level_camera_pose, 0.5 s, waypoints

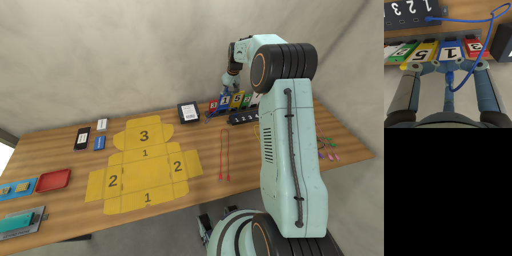R 201 566 644, 3 99 11, -93 -2 38, 2, tips 0 -7 132, 9 -1 131, -9 9 132. Base. Camera 1509, 0 82 58, 100 0 0
R550642411503599511407498538002t500500500i500500500m500500500 B500500500

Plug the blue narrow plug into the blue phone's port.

R550641412504599512410498543000t500509493i485498490m511489490
